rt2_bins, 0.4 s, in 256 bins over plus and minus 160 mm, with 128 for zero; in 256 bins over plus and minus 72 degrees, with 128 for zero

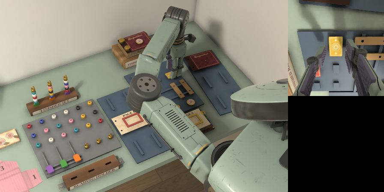R 713 -389 44, 0 0 -100, -93 38 0, 40. Base. Camera -27 692 1328, 42 -52 -74, -76 -64 2

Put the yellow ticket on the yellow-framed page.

0 128 128 119 128 128 128 171 128 128 128
